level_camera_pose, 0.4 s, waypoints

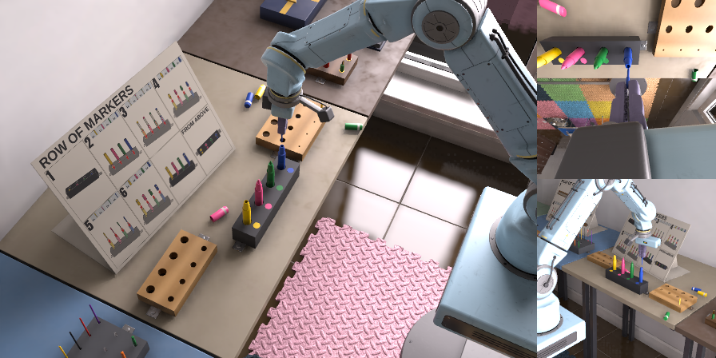R 34 1024 936, -3 100 1, 25 0 97, 3. Base. Camera 1207, 0 79 61, 100 0 0
R509756484497600501525500597003 B500500500

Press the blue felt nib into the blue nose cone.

R509758484497600497524504597000
